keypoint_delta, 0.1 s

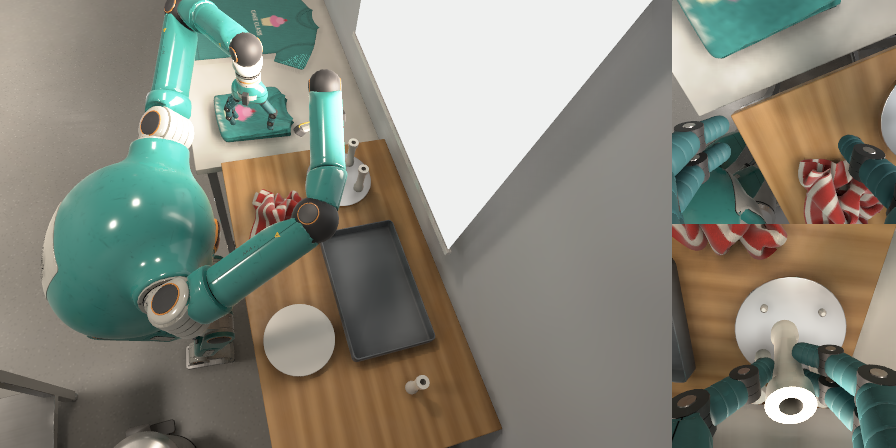R 79 880 703, 13 99 5, -40 0 92, 12, tips 0 -15 145, 12 14 146, -12 15 146. L -133 890 794, -1 100 1, 98 1 -18, 83, tips 0 51 146, 12 -49 147, -12 -50 147. Base. Camera 1059, 10 87 48, 99 -11 0

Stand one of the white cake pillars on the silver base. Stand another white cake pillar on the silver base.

R493525527497501513507501491t500509496i500493497m500492497 L500500500504500499496500501t500500500i500500500m500500500 B500500500
